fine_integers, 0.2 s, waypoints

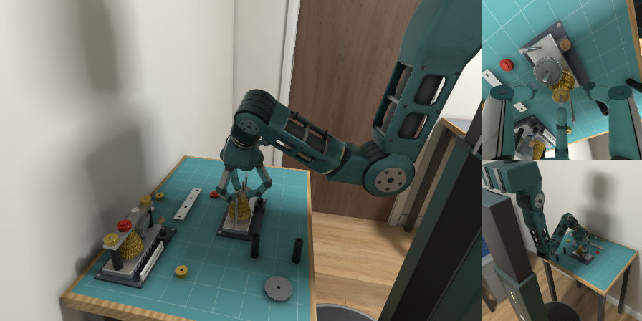R 385 -30 81, 0 0 -100, -50 87 0, 31, tips 0 -24 135, 20 11 135, -21 12 136. Base. Camera 287 497 461, 16 -87 -47, -98 -20 3
38491,-3023,8131,-8041,30333,3,3097,0,-2431,13542,1990,1149,13546,-2084,1203,13565,0,0,0

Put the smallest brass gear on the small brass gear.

38035,-2378,11823,-8436,30234,8,4772,0,-3389,13943,2993,1751,14051,-3039,1756,14070,4,0,-2
